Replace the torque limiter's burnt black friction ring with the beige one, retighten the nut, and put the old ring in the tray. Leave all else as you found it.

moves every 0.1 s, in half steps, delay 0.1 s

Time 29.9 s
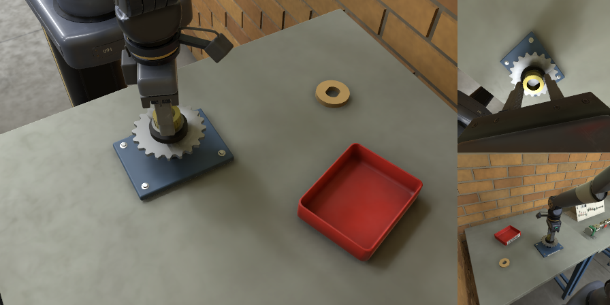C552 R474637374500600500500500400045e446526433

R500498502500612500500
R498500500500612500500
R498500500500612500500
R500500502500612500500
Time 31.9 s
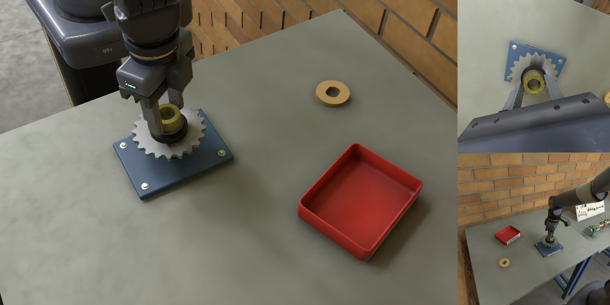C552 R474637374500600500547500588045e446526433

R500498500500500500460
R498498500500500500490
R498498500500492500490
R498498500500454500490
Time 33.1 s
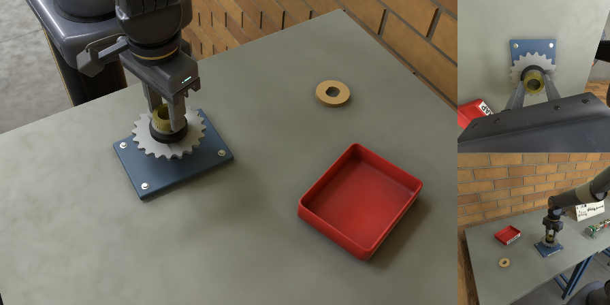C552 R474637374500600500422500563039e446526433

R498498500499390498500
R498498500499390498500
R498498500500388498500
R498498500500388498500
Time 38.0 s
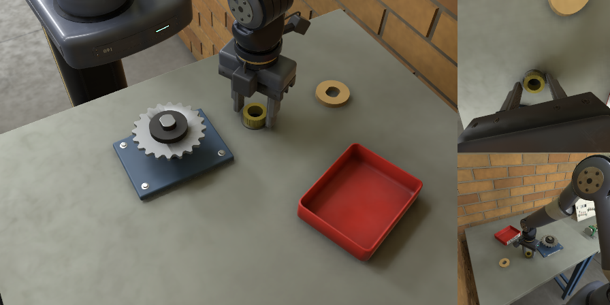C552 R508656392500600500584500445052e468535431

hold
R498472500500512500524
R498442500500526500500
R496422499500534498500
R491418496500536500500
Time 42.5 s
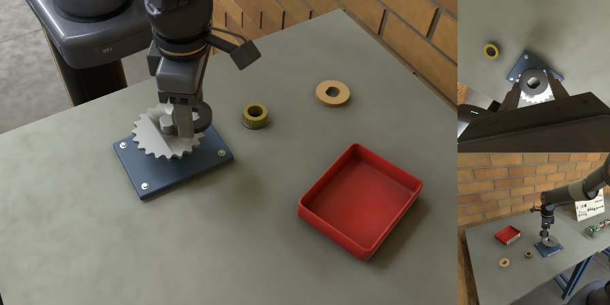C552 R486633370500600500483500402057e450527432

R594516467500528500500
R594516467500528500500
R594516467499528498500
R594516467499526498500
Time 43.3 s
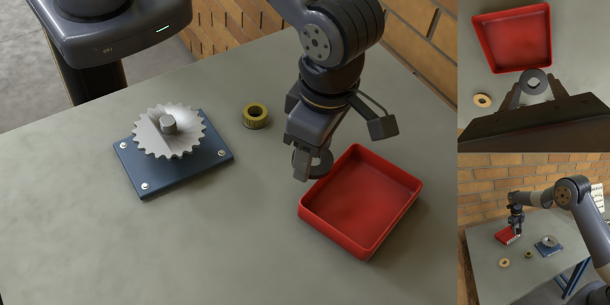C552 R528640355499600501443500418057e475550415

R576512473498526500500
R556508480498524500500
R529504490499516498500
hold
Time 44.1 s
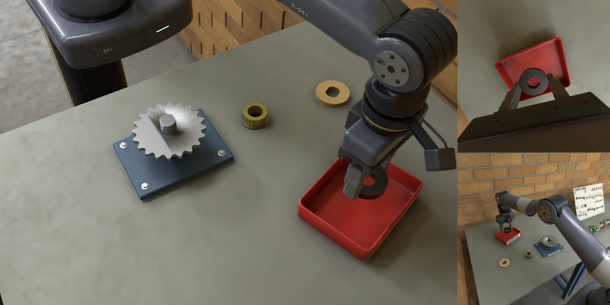C552 R544643350500600500428500430057e487569410

R494538492
R496552493
R499548498
R498538501
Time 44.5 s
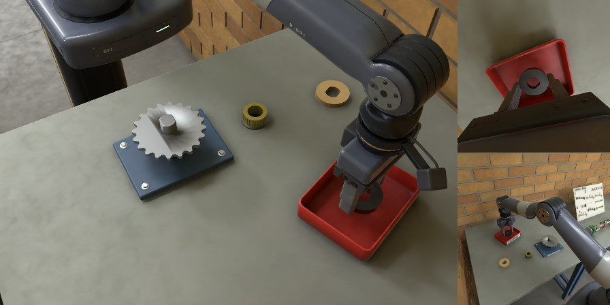C552 R544652349499600500428500430057e487572408

R498522501500500498514
R498510501500500498510
hold
hold
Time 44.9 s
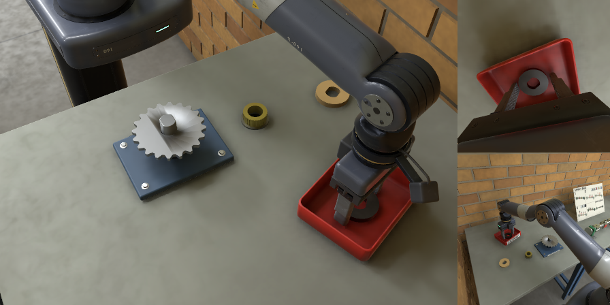C552 R544657349500600500428500430067e488575407

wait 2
R498468501
R499440506
R497434528
R497450555500500502511
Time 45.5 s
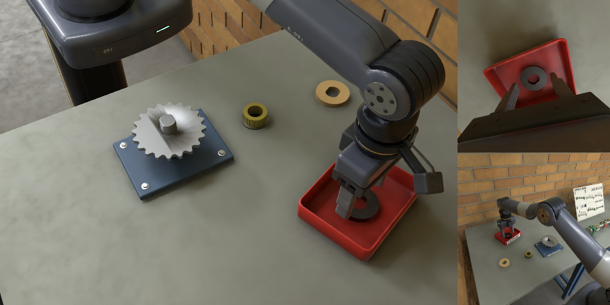C552 R544650349500600500428500430067e487571408

R496472579
R494494595500500500500
R492504601
R493506605
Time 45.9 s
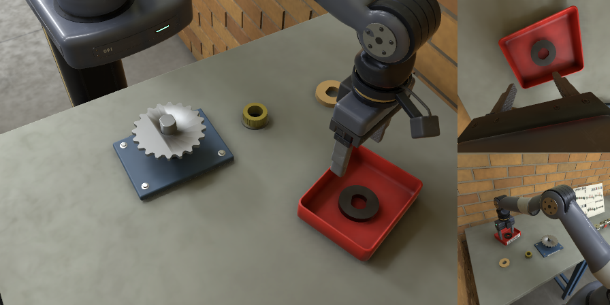C552 R543644365500600500428500430078e485556418

R494506601
R495506600
R495504600
R493504597
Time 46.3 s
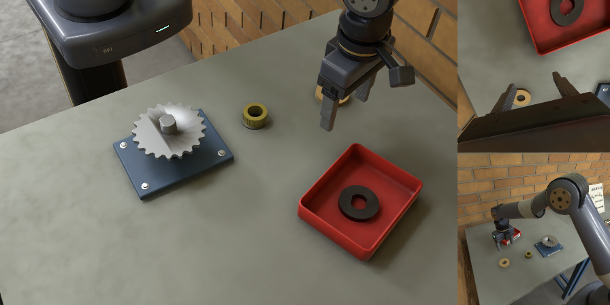C552 R542646387500600500428500430078e483545430

R495504583
R495502563
R496500534
hold
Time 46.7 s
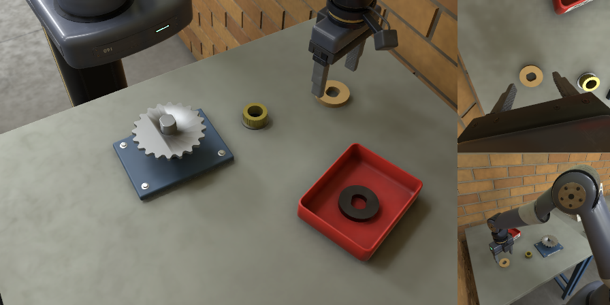C552 R541648405500600500428500430078e482540439

hold
hold
R501522496
R504544493
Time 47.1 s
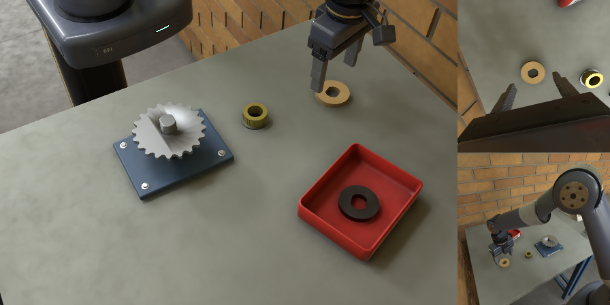C552 R541648406500600500428500430078e482539439

R504548493
R500538498
R498520500
hold
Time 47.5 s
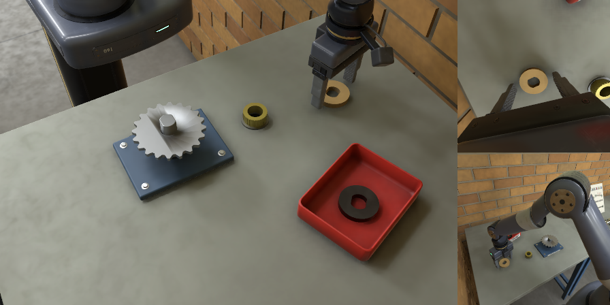C552 R542657405500600500428500430078e486544437

R498498500
R498498501500500500460
R498498501500500500460
R498498500500500500460
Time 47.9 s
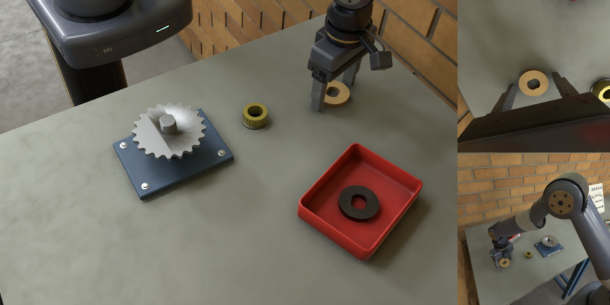C552 R542658405500600500428500430073e486545436

R498498500500500500460
R498498500500500500460
R498498501500500500490
R498498501500500500490
R496498501500500500490
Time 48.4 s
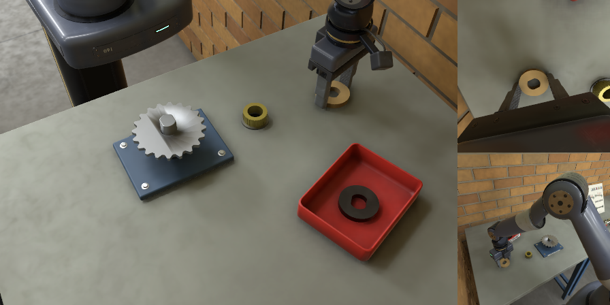C552 R542658405499600500428500430056e487545436

hold
hold
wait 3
R498468500500488498500
R496434499500476498500
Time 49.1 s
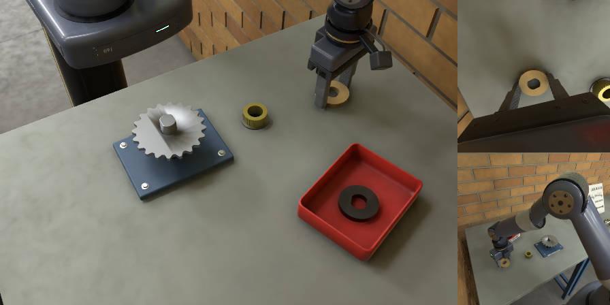C552 R542657405499600500429500430056e486545436

R483412494500470500500
R468408486500468500500
R448416477500466500500
R429436471500468500500
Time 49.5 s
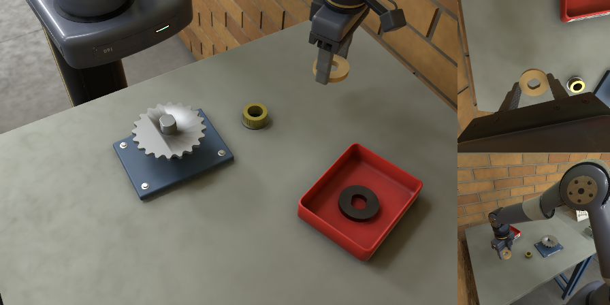C552 R538639403500600500447500415056e478537440

R414462463500468500500
R405480459500468500500
R403494458500468500500
R401498458500468500500
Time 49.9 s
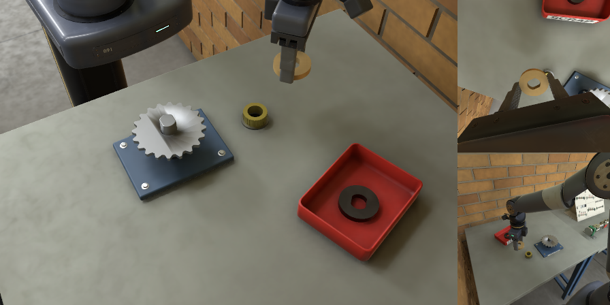C552 R519632395500600500470500405056e465529440

R403498458500468502500
R405498459500468502500
R403500458500466500500
R403500458500466500500
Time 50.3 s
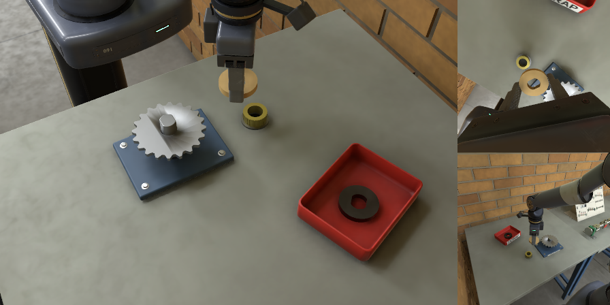C552 R498632385500600501494501400056e455526439

R403500458498468500500
R407504459498468500500
R431516471500468500500
R457526484500470502500
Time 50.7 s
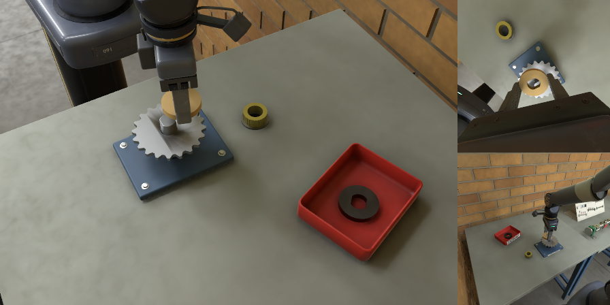C552 R478633376501600500519500402056e447525436

R480518491500480502500
hold
R500500502
R500500502
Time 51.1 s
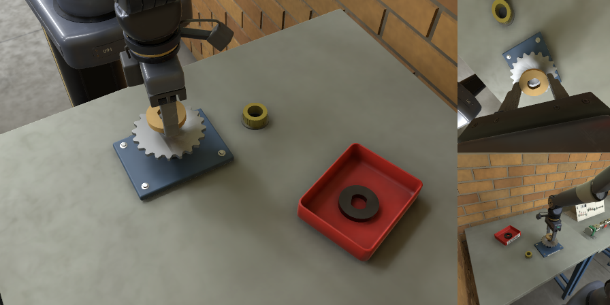C552 R474636374500600500530500405056e446526434

hold
hold
R500502500498500501500
R500504500
R500508502500500502500
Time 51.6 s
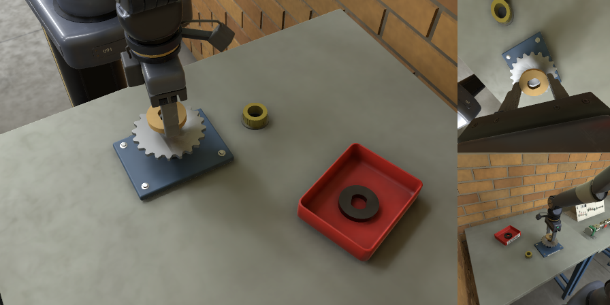C552 R474637374499600499530500405056e446526434

R498510501
R498516500
R498520500
R498520501
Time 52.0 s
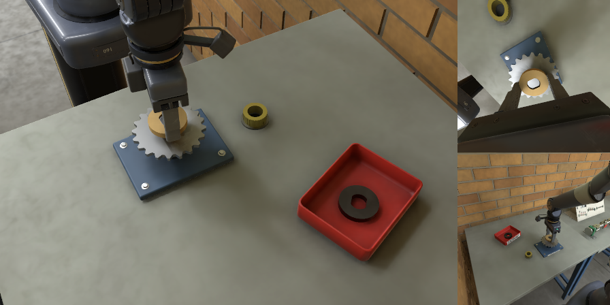C552 R474640374498600500530500405056e447526432

R498516501
hold
R500500500
R500500500
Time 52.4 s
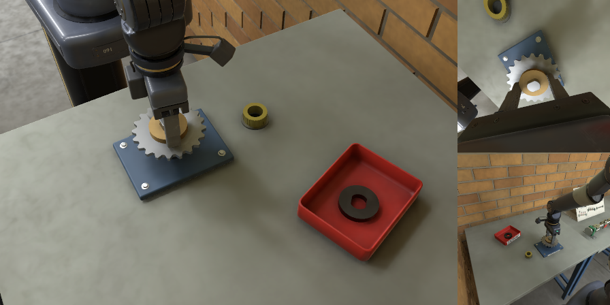C552 R474643374498600499530500405056e448527430

hold
R498500500500500500514
R498500500500500500512
hold
R500498502
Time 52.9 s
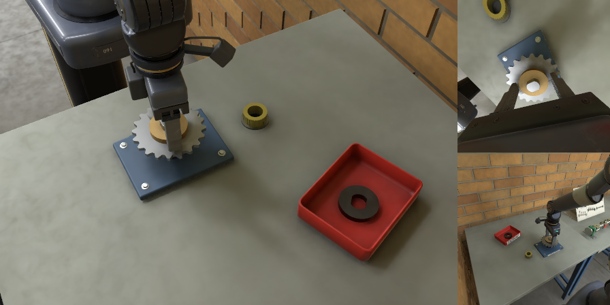C552 R474643374498600499530500405068e448527430

hold
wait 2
R500472500500488500500
R505448503500478500500
R531450518500470498500
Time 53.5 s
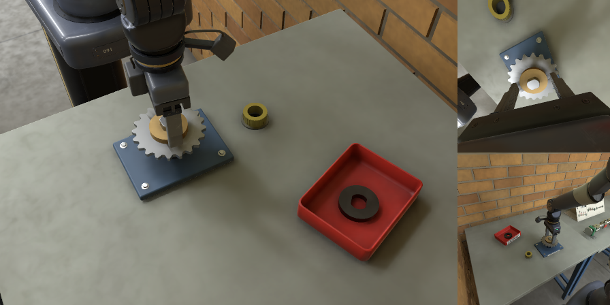C552 R475639374498600499536500407068e447527431

R558466532500464498500
R577482541500462500500
R582494544500462500500
R585504547502462499500
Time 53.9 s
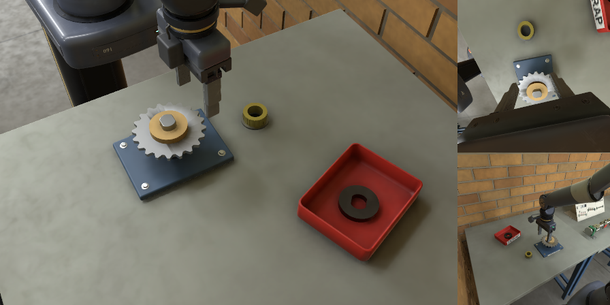C552 R488632381499600499559500419068e449525438

R583512547502460499500
R571534539500462498500
R557556530500462498500
R531562518502462499500
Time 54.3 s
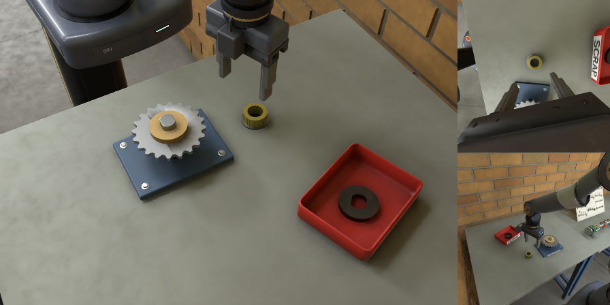C552 R505638391499600499580500440068e457527439

R511554507500464498500
R500532502500478498500
hold
hold
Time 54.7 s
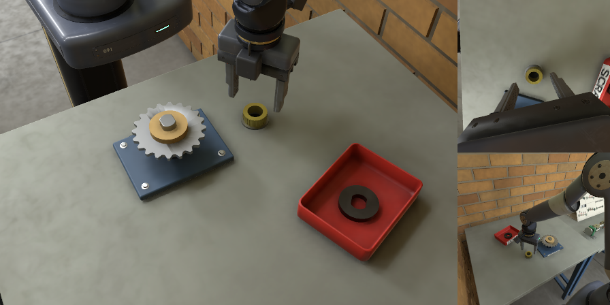C552 R508647392499600500591500458068e464531435

hold
R498520501500500500488
R498538501
R500542500
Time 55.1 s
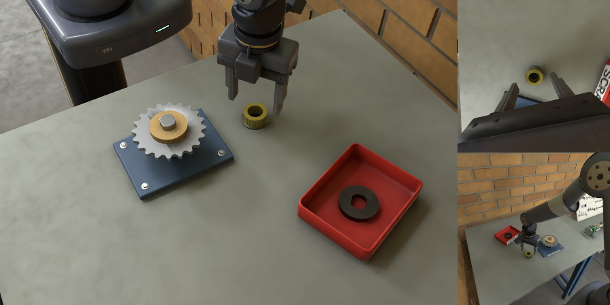C552 R508650392499600500591501458068e465531434

R498536500
R498520501
hold
hold
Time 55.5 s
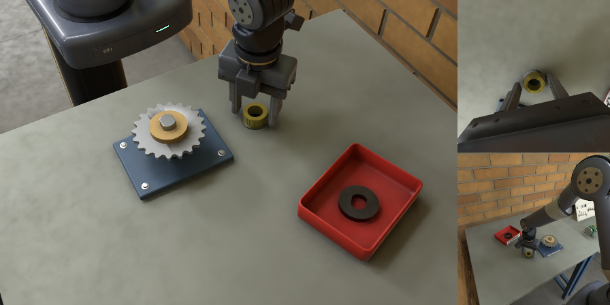C552 R508657392499600500591501458056e468535431

R498498500500500498460
R498498500500500498460
R498498500500500500460
R500498502500500500461
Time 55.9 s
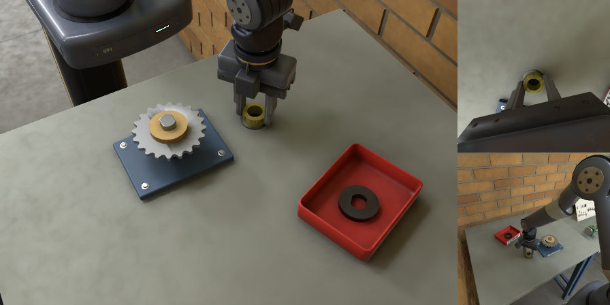C552 R508656392500600500591500458039e468535431

hold
hold
hold
R498468500500488500500
R496438499500478500500
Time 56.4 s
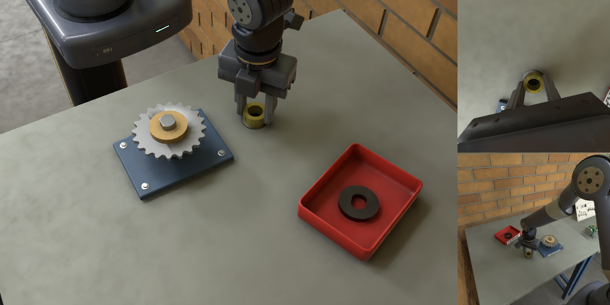C552 R508656392500600500591500458038e468535431

R487416495500474500500
R474408488500472500500
R454414477500470500500
R436436466500470500500
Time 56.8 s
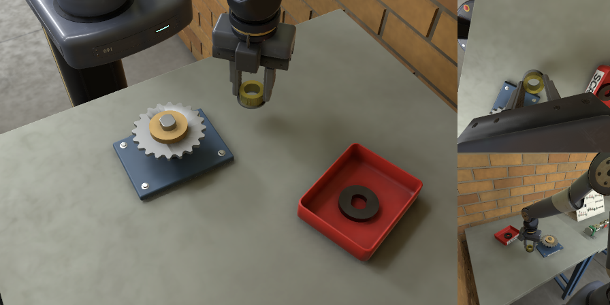C552 R505640391500600500597500476038e460528437

R419460458500470500500
R412480454500470500500
R410494454500472500500
R410502454500470500500
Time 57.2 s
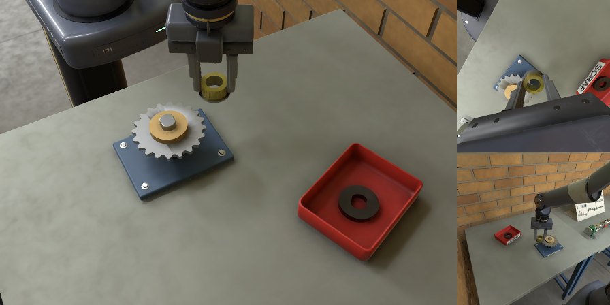C552 R489630382500600500600500499038e450524439

R432516467500470500500
R460526480500474500500
R480520491498482501500
hold
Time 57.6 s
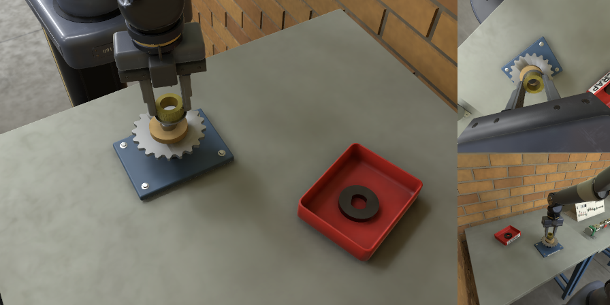C552 R475634374500600501598499520038e445525435

hold
hold
R500500500
hold
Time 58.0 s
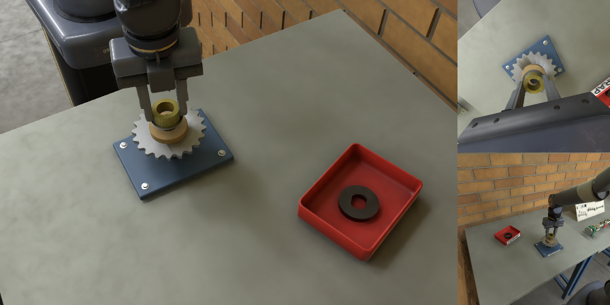C552 R474634374500600500597500523038e445525435

hold
R500502502
R500504502
R500508500
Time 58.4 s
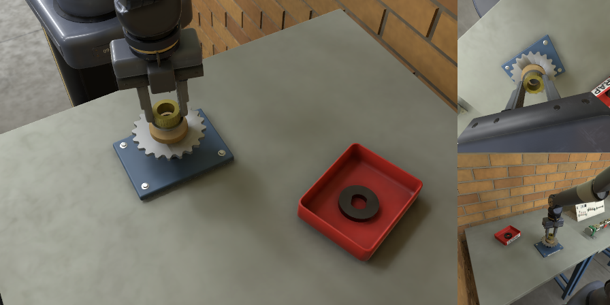C552 R474635374500600500597500523038e446525434

R500508500
R498508501
R498506501500526500500
R500504500500570500500
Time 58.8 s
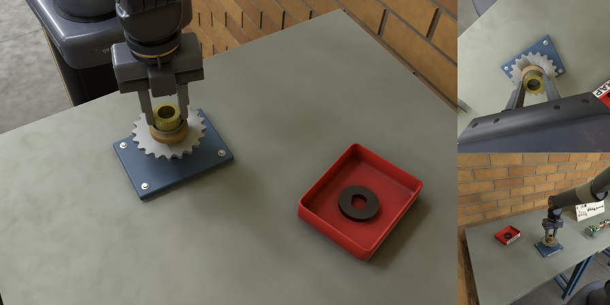C552 R474637374500600500598500521038e446526434

R500500500500600500500
R500500500500610500500
R500500500500612500500
R500500500500612500500
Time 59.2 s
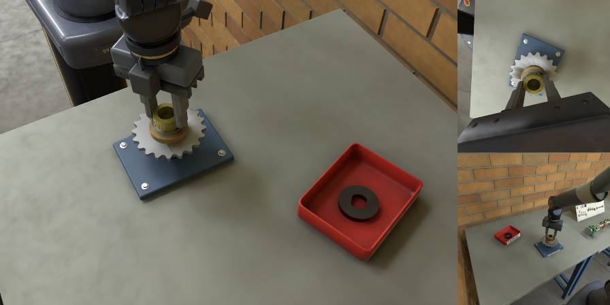C552 R474637374500600500586500449038e446526433

R500500500500610502500
R500500500500610502500
R500500500502608500500
R498500500502610500500
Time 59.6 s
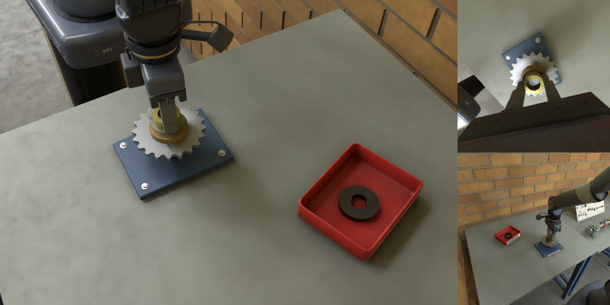C552 R474637374500600500520500402038e446526433

R500500500502610500500
R500500500502610500500
R500500500501610502500
R500500500501612502500
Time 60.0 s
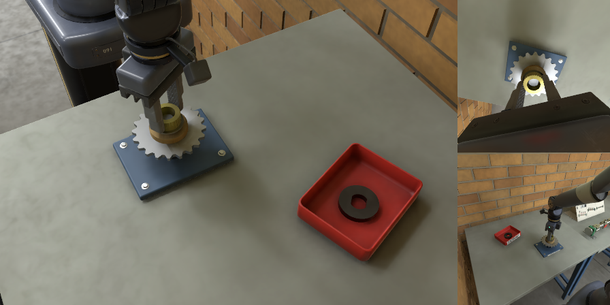C552 R474637374500600500441500419038e446526433

R500500500500610500500
R500500500500612500500
R500500500500612502500
R500500500500610502500
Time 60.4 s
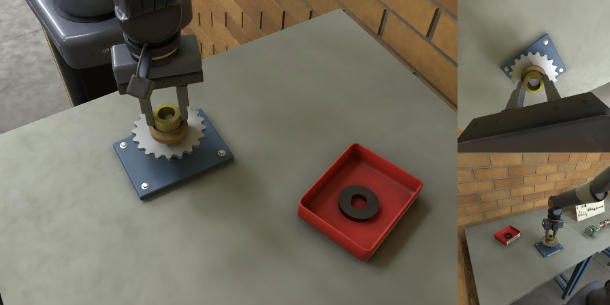C552 R474637374500600500401500490038e446526433

R500500500500610502500
R500500500500610502500
R500500500500610502500
R500500500501610502500
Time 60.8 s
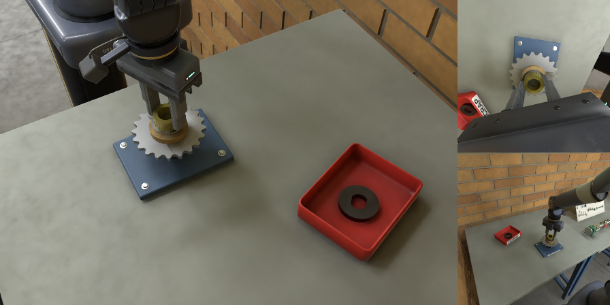C552 R474637374501600500426501567038e446526433

R500500500501612502500
R500500500501610502500
R500500500501608502500
R500500500502610500500
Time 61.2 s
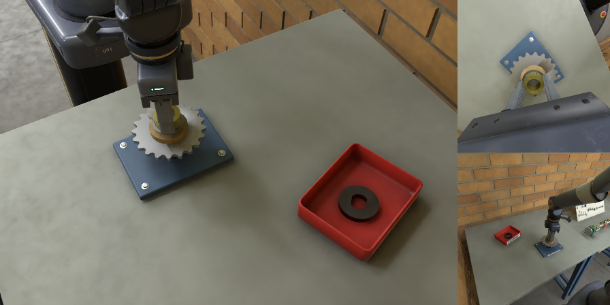C552 R474637374500600500500500600038e446526433

R500500500502610500500
R500500500502612500500
R500500500500586500500
R500500500500540500500
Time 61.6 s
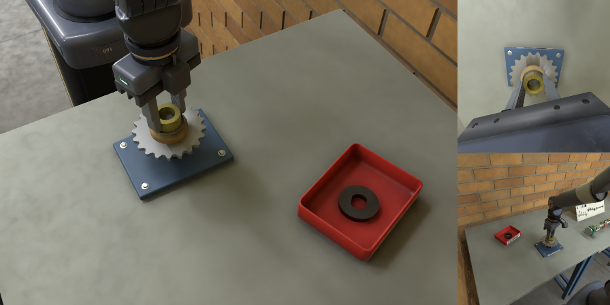C552 R474637374500600500572500569038e446526433

hold
hold
R500500500500500500514
R500500500500500500507
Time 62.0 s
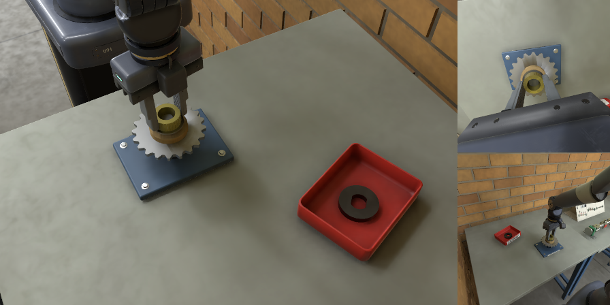C552 R474637374500600500579500561038e446526433

hold
hold
R498500500500492500500
R498498500500452500500
